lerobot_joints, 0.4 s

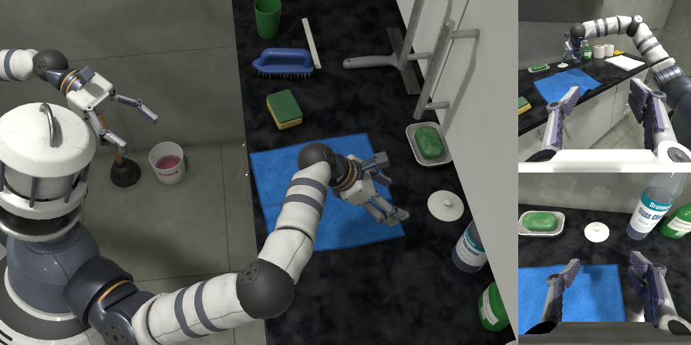R joints 165 41 34 88 83 70 78, 557 -434 1001, 49 -52 -70, -68 -73 7, 80. L joints 151 65 81 128 -18 -34 141, 303 26 1121, 6 -97 -25, -100 -7 5, 80. Torso joints 389. Camera -22 -597 1972, 40 36 -84, 64 -77 -3
{"right_j1.pos": 165.1, "right_j2.pos": 41.5, "right_j3.pos": 33.7, "right_j4.pos": 88.3, "right_j5.pos": 82.6, "right_j6.pos": 69.5, "right_j7.pos": 77.9, "right_grip.pos": 67, "left_j1.pos": 151.2, "left_j2.pos": 65.2, "left_j3.pos": 80.9, "left_j4.pos": 127.6, "left_j5.pos": -18.4, "left_j6.pos": -34.0, "left_j7.pos": 141.2, "left_grip.pos": 67, "t1.pos": 388.8}

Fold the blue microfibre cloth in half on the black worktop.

{"right_j1.pos": 163.2, "right_j2.pos": 45.1, "right_j3.pos": 36.6, "right_j4.pos": 90.4, "right_j5.pos": 78.9, "right_j6.pos": 70.8, "right_j7.pos": 77.2, "right_grip.pos": 44, "left_j1.pos": 160.8, "left_j2.pos": 43.8, "left_j3.pos": 65.9, "left_j4.pos": 132.9, "left_j5.pos": -25.9, "left_j6.pos": -2.0, "left_j7.pos": 157.2, "left_grip.pos": 45, "t1.pos": 388.9}
